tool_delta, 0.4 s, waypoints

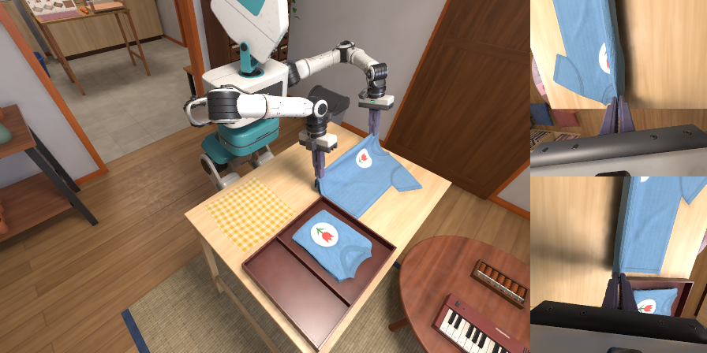R 209 652 646, 19 96 -20, 66 -27 -70, 5. L 491 650 908, 18 96 -20, -66 27 70, 4. Base. Camera 1504, 0 72 70, 100 -1 0

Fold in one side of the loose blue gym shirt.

R500470513496500500502 L500530513503500500496 B500500500
